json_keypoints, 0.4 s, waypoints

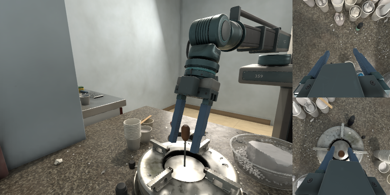R 828 -228 117, 35 -2 -93, -7 -100 0, 44. L 840 171 115, 34 0 -94, 0 -100 0, 80. Camera 1086 -78 292, -69 -68 -25, -70 71 -4
{"right": {"points": [785.1, -225.4, 228.7, 830.0, -196.5, 116.6, 825.3, -260.1, 116.5]}, "left": {"points": [799.5, 171.8, 228.0, 840.2, 121.2, 115.4, 840.3, 221.2, 114.9]}}

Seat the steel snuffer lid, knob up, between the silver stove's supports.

{"right": {"points": [762.1, -223.9, 230.3, 811.5, -177.3, 119.5, 804.2, -276.8, 119.3]}, "left": {"points": [799.5, 171.8, 228.3, 840.2, 121.3, 115.6, 840.3, 221.3, 115.2]}}
